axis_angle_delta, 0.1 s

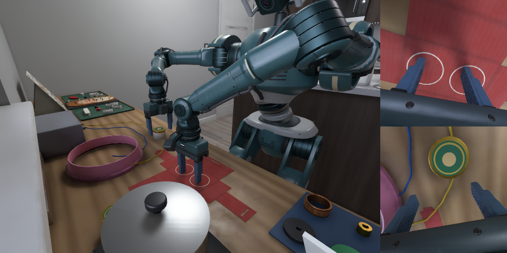R 363 -292 842, 0 0 -100, -100 3 0, 85. L 437 -21 798, 2 2 -100, 4 -100 -2, 58. Base. Camera 744 344 1147, -60 -70 -38, -75 66 -3

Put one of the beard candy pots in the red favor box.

right position: -0.8 -2.0 0.3; rotation: -0.65 0.73 0.19 0.1
left position: 0.0 -0.1 -0.9; rotation: -0.08 -0.11 0.99 0.4
base: 0.0 0.0 0.0
